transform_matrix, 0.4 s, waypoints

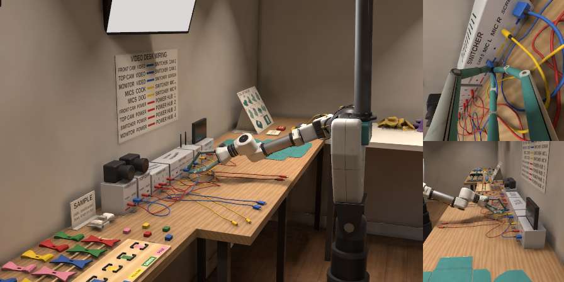R 776 -453 42, 86 21 -47, -48 2 -88, 7, tips 0 -15 201, 6 3 199, -7 3 200. Base. Camera -145 1704 717, 35 -91 -22, -93 -36 0
matrix: 0.176 -0.480 0.860 0.776 -0.978 0.018 0.210 -0.453 -0.116 -0.877 -0.466 0.042; gripper: 0.007; thumb: 0.000 -0.015 0.201; index: 0.006 0.003 0.199; middle: -0.007 0.003 0.200
base: 0.000 0.000 0.000

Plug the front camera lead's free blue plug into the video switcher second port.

matrix: 0.176 -0.478 0.860 0.777 -0.977 0.018 0.210 -0.452 -0.116 -0.878 -0.464 0.043; gripper: 0.000; thumb: 0.000 -0.010 0.199; index: 0.002 -0.002 0.198; middle: -0.003 -0.002 0.198
